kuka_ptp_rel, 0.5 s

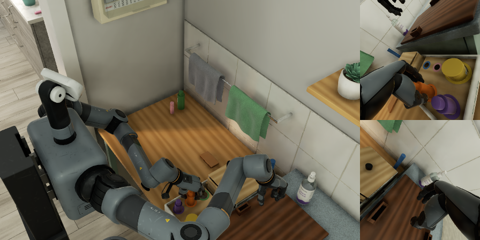R joints 56 92 -62 111 69 -63 39, 581 -408 249, -17 -19 -97, 98 -4 -17, 47, tips 17 15 124, 26 78 125, 6 79 124, -13 40 66. L joints 48 14 -82 105 10 -82 66, 426 -160 89, 8 10 -99, -85 52 -2, 27, tips 17 -23 123, 25 -66 125, 6 -67 124, -13 -42 57. Torso joints 663. Base. Camera -88 -843 1354, 40 59 -70, 83 -56 0

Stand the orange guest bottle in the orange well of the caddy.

R: GRIP(47.2)
L: PTP_REL {A1 -0.13, A2 -0.15, A3 -0.22, A4 -0.56, A5 -0.21, A6 0.44, A7 0.09}
L: GRIP(32.5)
L: SET_thumb({thumb_x -1.2, thumb_y 17.6, thumb_z 3.4})
L: SET_index({index_x 0.6, index_y -10.6, index_z 2.0})
L: SET_middle({middle_x 0.0, middle_y -10.2, middle_z 2.4})
L: SET_ring({ring_x -0.2, ring_y 0.3, ring_z -0.2})
